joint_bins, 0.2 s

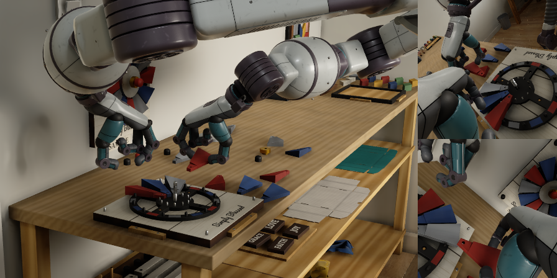R joints 80 17 -90 109 19 -86 75, 609 153 68, 11 -9 -99, 96 27 9, 19, tips 25 31 134, 26 84 136, 9 56 79. L joints 91 64 -91 90 119 -65 -86, 638 360 91, 4 2 -100, 16 99 3, 23, tips 24 -28 133, 25 -88 135, 9 -54 93. Torso joints 511. Base. Camera -402 1255 531, 65 -72 -27, -74 -67 2

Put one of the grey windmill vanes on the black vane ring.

127 108 123 125 119 106 138 8 128 129 127 128 127 127 128 128 128 127 133 129 121 134 134 141 50 128 128 128 128 128 128 128 128 128 128 128 128 128
